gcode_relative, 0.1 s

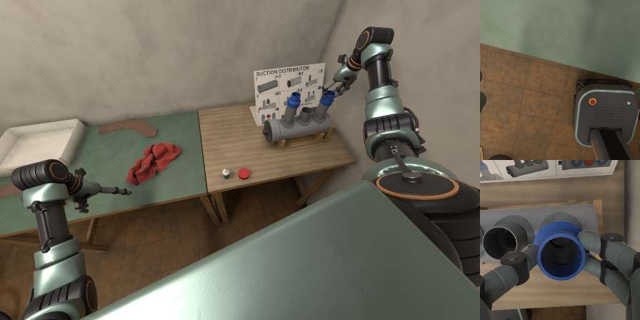R 546 -668 278, 27 -7 -96, -21 -98 1, 30, tips 0 -24 145, 12 22 146, -12 24 146. L 520 350 120, 9 0 -100, 0 -100 0, 126, tips 0 75 145, 12 -74 147, -12 -74 147. Base. Head -24 56. Camera 119 -30 714, 51 -23 -83, -41 -91 0

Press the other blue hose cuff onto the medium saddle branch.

T1 G91 G1 X-0.1 Y0.3 Z-1.9 A0.0 B0.0 C0.0 S15.4
